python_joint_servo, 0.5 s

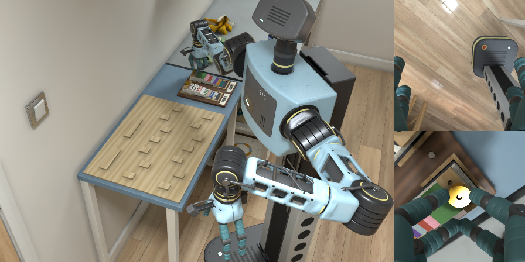R joints -15 41 89 53 16 -93 -6, 26 -742 62, 0 -1 -100, 15 -99 1, 18, tips 18 -17 131, 19 17 131, -19 6 127, -19 -6 127. L joints 151 79 -130 113 107 -105 122, 384 369 397, 0 0 -100, 0 -100 0, 112, tips 19 66 131, 19 -66 131, -19 -66 131, -19 66 131. Torso joints 787. Base. Camera 676 936 1288, -27 -69 -67, -94 35 2
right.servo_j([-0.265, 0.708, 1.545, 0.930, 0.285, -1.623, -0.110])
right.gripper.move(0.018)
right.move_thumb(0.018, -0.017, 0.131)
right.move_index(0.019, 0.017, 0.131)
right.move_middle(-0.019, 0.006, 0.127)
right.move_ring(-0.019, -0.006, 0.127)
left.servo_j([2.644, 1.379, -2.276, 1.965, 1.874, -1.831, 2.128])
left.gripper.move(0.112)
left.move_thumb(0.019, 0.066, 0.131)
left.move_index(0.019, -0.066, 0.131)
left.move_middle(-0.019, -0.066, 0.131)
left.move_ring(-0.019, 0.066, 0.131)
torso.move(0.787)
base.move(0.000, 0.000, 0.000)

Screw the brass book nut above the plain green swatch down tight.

right.servo_j([-0.022, 0.621, 1.679, 1.089, -0.039, -1.704, 1.052])
right.gripper.move(0.003)
right.move_thumb(0.018, -0.001, 0.125)
right.move_index(0.019, -0.006, 0.120)
right.move_middle(-0.019, -0.006, 0.121)
right.move_ring(-0.019, 0.006, 0.121)
left.servo_j([2.644, 1.380, -2.276, 1.965, 1.874, -1.831, 2.127])
